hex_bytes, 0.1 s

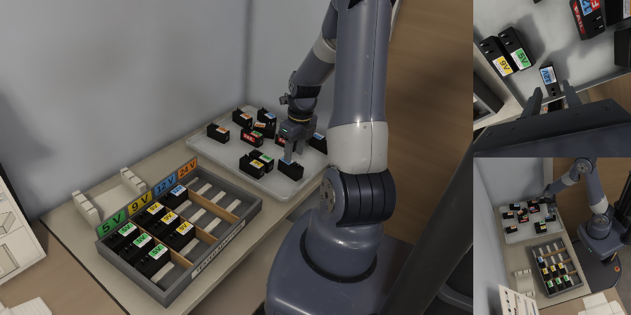R 187 624 822, 0 100 0, 74 0 67, 42. Base. Camera 705, 2 62 79, 100 -3 0

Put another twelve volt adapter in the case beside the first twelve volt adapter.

8028008288008008009E3800800800
